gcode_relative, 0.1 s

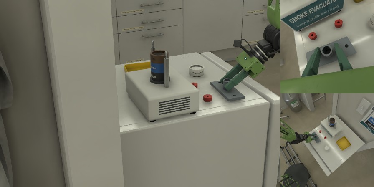R 775 -24 29, 67 -34 -66, -45 -89 0, 42. Base. Camera 1713 962 627, -47 -78 -42, -84 54 -4

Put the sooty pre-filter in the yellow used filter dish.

G91 G1 X-1.7 Y1.1 Z7.0
